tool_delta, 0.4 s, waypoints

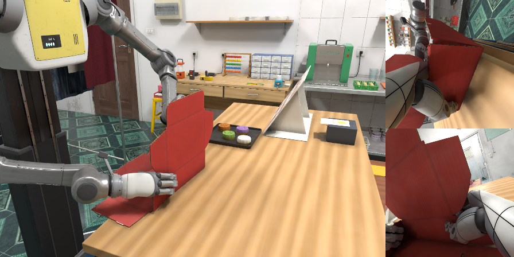R -86 465 786, 51 46 73, 86 -26 -44, 0, tips 21 60 127, 24 74 135, 7 69 135, -12 65 131. L 3 487 978, 61 69 -39, 53 1 85, 7, tips 17 -41 133, 24 -64 133, 7 -64 133, -11 -66 131. Base. Camera 1366, -1 35 94, 100 1 0

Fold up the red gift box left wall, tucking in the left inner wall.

R494495504502499502500t501516490i499479493m499490496r500497499 L501498501496498503493t504467484i498513496m499508498r500505499
